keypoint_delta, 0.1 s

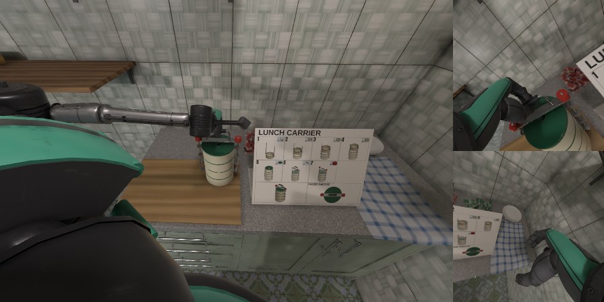R 499 177 235, 0 100 0, 63 0 77, 70, tips 15 4 124, 24 89 125, 6 89 125, -10 40 66, -21 39 59. L -34 352 488, 3 94 33, -5 33 -94, 0, tips 16 -43 123, 23 -53 124, 8 -49 124, -10 -40 60, -21 -40 55. Base. Head 38 42. Camera 1510, 0 67 74, 100 0 0

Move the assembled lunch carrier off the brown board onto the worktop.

R500500500498500495503500502t500500500i500500500m500500500r500500500l500500500 L500498499501500501501500501t502476488i498512495m497509494r500499497l500499497 B500500500
